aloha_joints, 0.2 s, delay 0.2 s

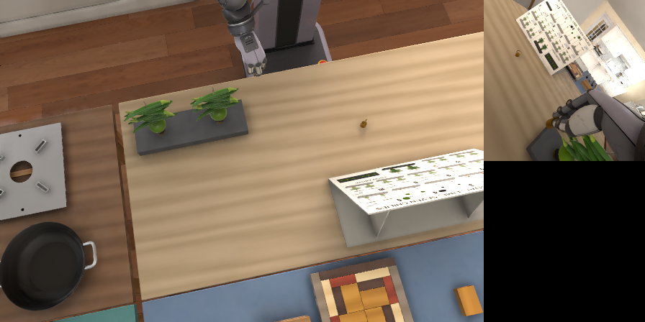R joints 133 86 61 125 -97 -64 29, 451 -241 183, 4 2 -100, 97 22 4, 0, tips 13 32 105, 21 42 105, 6 42 105, -9 35 50. Torso joints 709. Base. Camera 986 -353 1109, -31 3 -95, 19 98 -3
[2.324, 1.501, 1.059, 2.181, -1.700, -1.122, 0.504, 0.00, 0.013, 0.032, 0.105, 0.021, 0.042, 0.105, 0.006, 0.042, 0.105, -0.009, 0.035, 0.050, 0.709, 0.000, 0.000, 0.000]

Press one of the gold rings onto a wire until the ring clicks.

[2.425, 1.442, 1.129, 1.907, -1.641, -1.266, 0.461, 0.00, 0.014, 0.038, 0.102, 0.019, 0.038, 0.104, 0.005, 0.039, 0.104, -0.009, 0.034, 0.050, 0.709, 0.000, 0.000, 0.000]
